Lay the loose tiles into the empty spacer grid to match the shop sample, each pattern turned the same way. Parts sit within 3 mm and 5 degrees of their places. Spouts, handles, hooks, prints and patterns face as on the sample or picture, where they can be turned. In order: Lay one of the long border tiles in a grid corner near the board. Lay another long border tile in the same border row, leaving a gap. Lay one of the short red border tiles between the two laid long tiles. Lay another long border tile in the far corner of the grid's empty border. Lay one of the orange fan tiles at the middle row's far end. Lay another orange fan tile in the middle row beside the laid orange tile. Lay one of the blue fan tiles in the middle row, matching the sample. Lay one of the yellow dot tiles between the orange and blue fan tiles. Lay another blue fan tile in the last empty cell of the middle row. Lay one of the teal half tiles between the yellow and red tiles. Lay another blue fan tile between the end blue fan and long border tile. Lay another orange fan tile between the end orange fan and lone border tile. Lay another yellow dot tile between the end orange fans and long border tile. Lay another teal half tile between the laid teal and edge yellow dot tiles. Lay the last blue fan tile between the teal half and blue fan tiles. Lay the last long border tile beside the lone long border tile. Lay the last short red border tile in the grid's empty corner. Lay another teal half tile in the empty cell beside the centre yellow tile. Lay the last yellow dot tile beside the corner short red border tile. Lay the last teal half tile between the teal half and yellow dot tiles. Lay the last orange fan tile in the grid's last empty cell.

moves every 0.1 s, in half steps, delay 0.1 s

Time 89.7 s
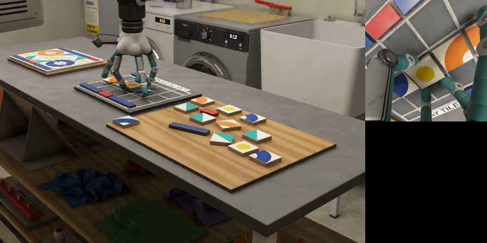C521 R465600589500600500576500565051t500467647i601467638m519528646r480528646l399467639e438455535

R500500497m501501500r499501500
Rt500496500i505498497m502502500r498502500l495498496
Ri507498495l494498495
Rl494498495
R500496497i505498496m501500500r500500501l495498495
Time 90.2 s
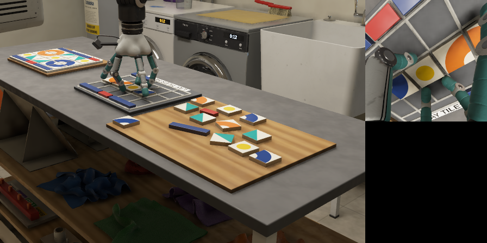C521 R465601589500600500576500565057t500464647i605466635m521530646r478530646l395466636e438455535

R500484497i505499496l495499496
R503472494i504499497r501500500l496499497
R511470489
R526476480i501499499
R543482466l499500499
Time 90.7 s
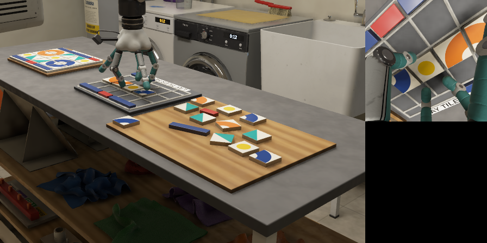C521 R466597588500600501576500565058t500463647i612464630m522530646r479530647l388464630e438452533

R558484454
R574486444l498499498
R584488437
R588492433
R590494432
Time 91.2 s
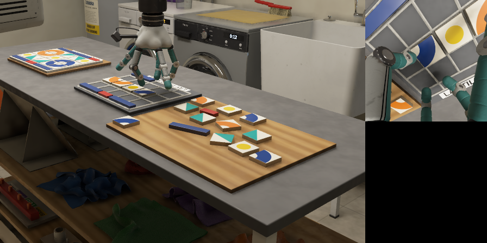C521 R482593577499600501576500565058t500463647i612463630m522530646r479530646l388464630e447449526

R590498432
R588498433
R588498433
R588500433
R587502434
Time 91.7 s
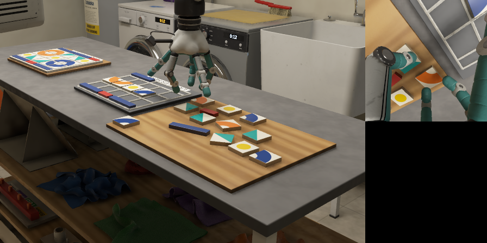C521 R506592559499600501576500565058t500463647i612463630m522530646r479530646l387463629e460450515

R588500436
R588502433
R585504433
R580506439500502497500
R571508447
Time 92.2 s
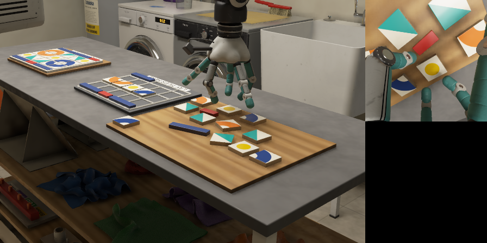C521 R530594542499600501576500565058t500463647i612463630m522530646r479530646l387463629e471456505

R554508458
R540506469
R523504480
R511500489
R501500496
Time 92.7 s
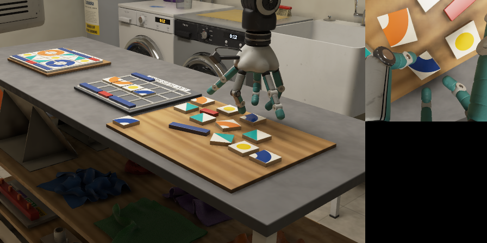C521 R544596532500600501576500565058t500463647i612463630m522530646r479530646l387463629e477462499

hold
hold
hold
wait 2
R496496501
hold
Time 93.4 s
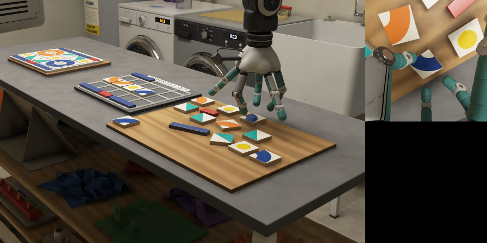C521 R544596531500600501576499564058t500463647i612463630m522530646r479530646l387463629e477462499

hold
hold
R497516497
R497532497
R499532499
